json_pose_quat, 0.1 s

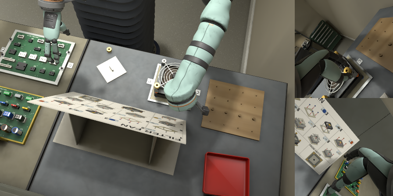R 462 15 245, 0 0 -100, 100 0 0, 81, tips 13 -10 103, 18 89 104, 3 90 105. L 443 406 98, 0 0 -100, 99 -13 0, 13, tips 13 -26 105, 20 -51 105, 5 -51 105. Base. Camera 843 374 933, -38 -10 -92, -25 97 0
{"right": {"position": [0.462, 0.015, 0.245], "rotation": [0.000, -0.708, -0.706, 0.001], "gripper": 0.081, "thumb": [0.013, -0.010, 0.103], "index": [0.018, 0.089, 0.104], "middle": [0.003, 0.090, 0.105]}, "left": {"position": [0.443, 0.406, 0.098], "rotation": [0.002, 0.750, 0.661, 0.000], "gripper": 0.013, "thumb": [0.013, -0.026, 0.105], "index": [0.020, -0.051, 0.105], "middle": [0.005, -0.051, 0.105]}, "base": [0.000, 0.000, 0.000]}

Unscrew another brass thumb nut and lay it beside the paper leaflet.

{"right": {"position": [0.462, 0.015, 0.244]}, "left": {"position": [0.443, 0.405, 0.099], "rotation": [0.000, 0.561, 0.828, 0.004], "gripper": 0.000, "thumb": [0.014, -0.039, 0.101], "index": [0.019, -0.045, 0.103], "middle": [0.005, -0.047, 0.104]}}
